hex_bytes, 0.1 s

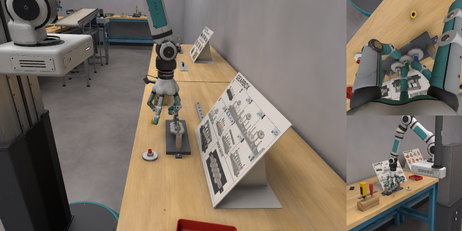R -18 423 875, 1 100 -1, 100 0 4, 32, tips 0 -24 133, 109 -35 133, 14 19 132, -14 19 133, -112 -37 129. Base. Camera 1372, 2 44 90, 100 -3 0

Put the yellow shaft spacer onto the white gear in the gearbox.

8CB75F84B800800800CBE800800800800800800800800800800800800800800800800800800
